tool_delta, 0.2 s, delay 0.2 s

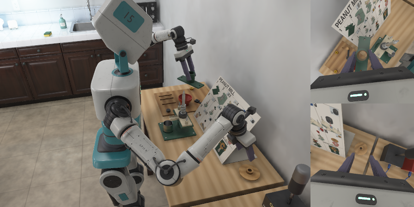R 354 744 725, 38 91 18, 42 0 -91, 60. L 187 652 1243, 31 93 -21, -56 0 -83, 47. Base. Camera 924, -2 56 83, 100 3 0

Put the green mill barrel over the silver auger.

R500500500 L539589464486500534490
